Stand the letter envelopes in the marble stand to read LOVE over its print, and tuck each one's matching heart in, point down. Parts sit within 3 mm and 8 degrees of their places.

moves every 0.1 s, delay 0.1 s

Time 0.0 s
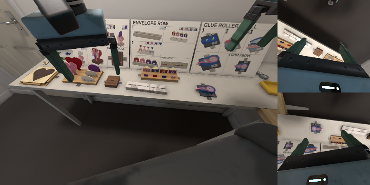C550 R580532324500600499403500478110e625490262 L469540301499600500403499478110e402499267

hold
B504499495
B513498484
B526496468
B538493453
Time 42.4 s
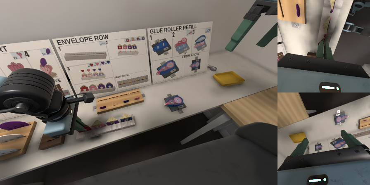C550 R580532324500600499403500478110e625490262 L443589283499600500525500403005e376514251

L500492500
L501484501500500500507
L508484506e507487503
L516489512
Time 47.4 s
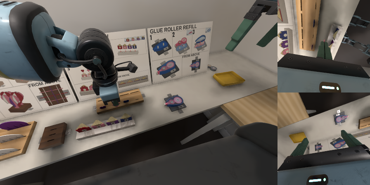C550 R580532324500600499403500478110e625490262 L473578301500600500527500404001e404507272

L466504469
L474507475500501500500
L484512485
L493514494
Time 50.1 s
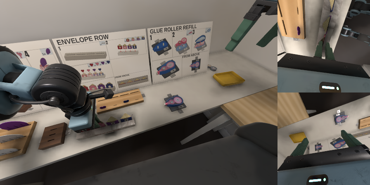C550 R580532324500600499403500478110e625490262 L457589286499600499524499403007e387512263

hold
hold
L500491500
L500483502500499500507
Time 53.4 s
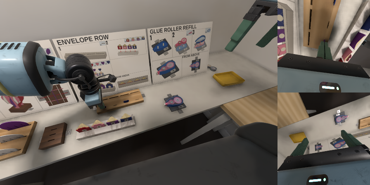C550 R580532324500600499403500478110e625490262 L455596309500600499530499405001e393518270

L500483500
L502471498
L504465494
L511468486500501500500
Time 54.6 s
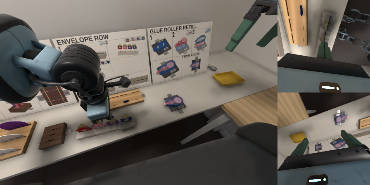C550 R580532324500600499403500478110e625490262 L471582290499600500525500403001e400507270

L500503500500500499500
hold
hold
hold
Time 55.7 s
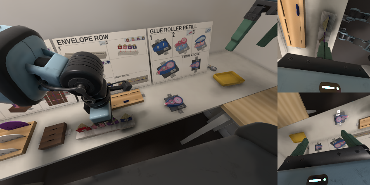C550 R580532324500600499403500478110e625490262 L471585290499600499524499403001e400509270

L500505501
L500505500
L500505499
L500505499
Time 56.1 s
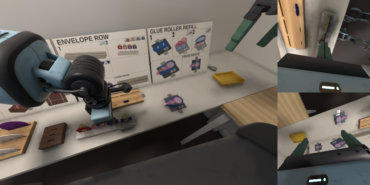C550 R580532324500600499403500478110e625490262 L471587290499600499524499403001e400510271

L500505499
L500503499
hold
L501500500500500500510
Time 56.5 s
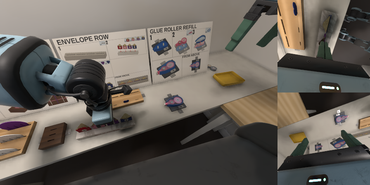C550 R580532324500600499403500478110e625490262 L470589290499600499524499403001e400511271

L501500500500500500507
hold
hold
hold
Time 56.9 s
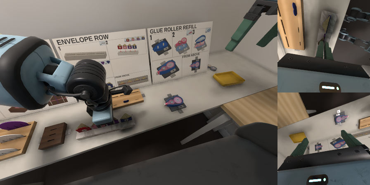C550 R580532324500600499403500478110e625490262 L471589290499600499524499403005e400511271

hold
L500492500
L500485502500500500507
L503485508500499500500
L507489517
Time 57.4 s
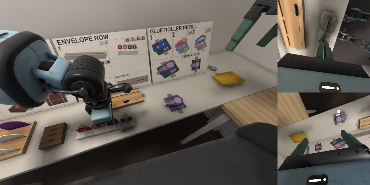C550 R580532324500600499403500478110e625490262 L471586290499600499524499403005e400509271

L512496530500498500500e517498509
L516502539500497500500
L519504544501497500500
L519505544501497499500
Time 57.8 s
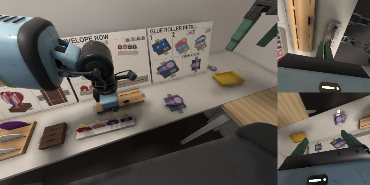C550 R580532324500600499403500478110e625490262 L476584304499600499527499404012e410510276

L515511536
L510518526501499500500
L505520514501499500500
L502517505
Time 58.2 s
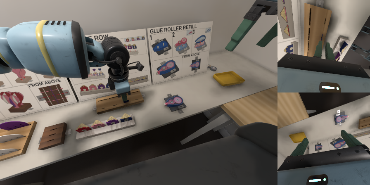C550 R580532324500600499403500478110e625490262 L482590318500600499530499405012e417517281

L500510501
hold
hold
L500500500
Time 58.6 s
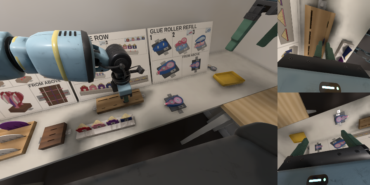C550 R580532324500600499403500478110e625490262 L482593318500600500530500405012e418518282

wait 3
L500503500
L500506500
L500508500
L500507501
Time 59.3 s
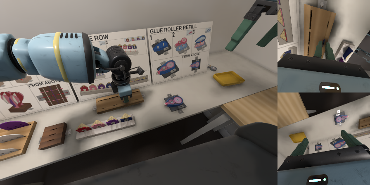C550 R580532324500600499403500478110e625490262 L482595318500600500530500405012e418519282

hold
L500501500
L500500499500500500488
hold
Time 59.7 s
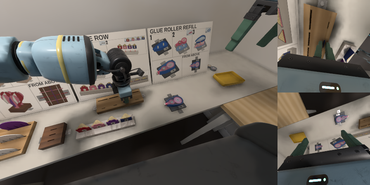C550 R580532324500600499403500478110e625490262 L482596318500600500530500405010e418520282

L500500500
hold
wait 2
L500492500
L500483500
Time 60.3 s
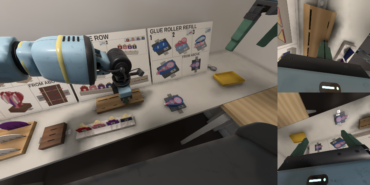C550 R580532324500600499403500478110e625490262 L482596318500600500530500405001e418520282

L500471498
L500465493e498478493
L502468483500501500500
L503477472500502500500
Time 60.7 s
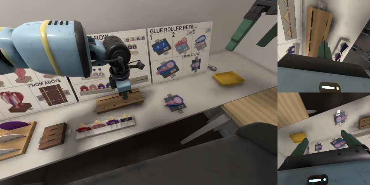C550 R580532324500600499403500478110e625490262 L482585317500600500530500405001e417514280

L504488461500503500500
L505496455500503500500
L504503460499503500500
L503507470e498495497
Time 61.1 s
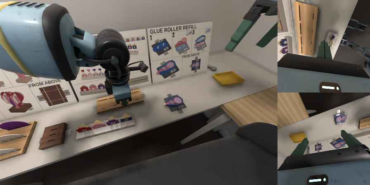C550 R580532324500600499403500478110e625490262 L484579302500600501526500404001e413508276

L502512482
L501513492
L500509498
hold
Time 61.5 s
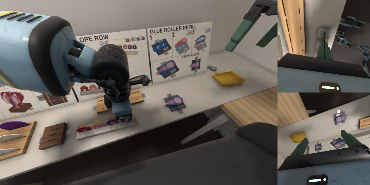C550 R580532324500600499403500478110e625490262 L485583293500600500525500403001e412507276

L500501500
hold
hold
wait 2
L500500501500501500500
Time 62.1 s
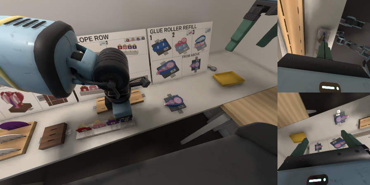C550 R580532324500600499403500478110e625490262 L485584293500600500525500403001e413508276

L500502502
L500504502500501501500
L500505502
L500505502
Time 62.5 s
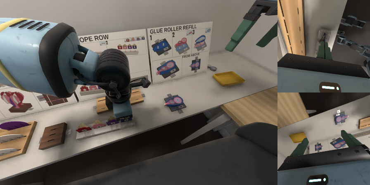C550 R580532324500600499403500478110e625490262 L485585293499600500524500403001e413508277

L500506502
L500506501
L500505500
L500504499
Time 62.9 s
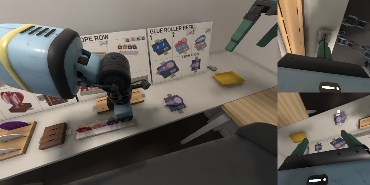C550 R580532324500600499403500478110e625490262 L485588294499600500524500403001e414510278

L500504498
L500503499
hold
L500500500500500500510
